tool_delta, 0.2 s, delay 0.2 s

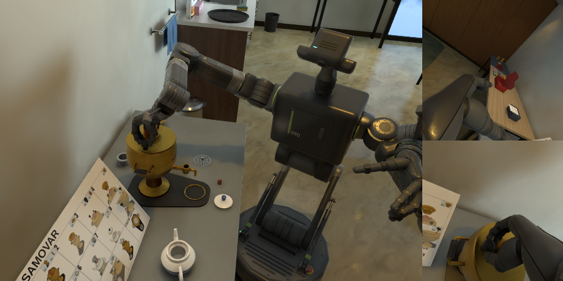R -180 638 833, -1 100 0, -88 0 48, 18, tips 14 30 124, 25 65 125, 7 62 124, -10 43 56, -22 42 51. L 377 456 472, -93 24 -26, -27 1 96, 96, tips 15 12 123, 21 -106 124, 4 -106 125, -13 -107 122, -28 -104 102. Base. Camera 921, 4 60 80, 100 -6 0

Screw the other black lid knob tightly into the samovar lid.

R501500500500500475499t500499500i500501500m500501500r500500500l500500500 L500499500500500500500 B500500500
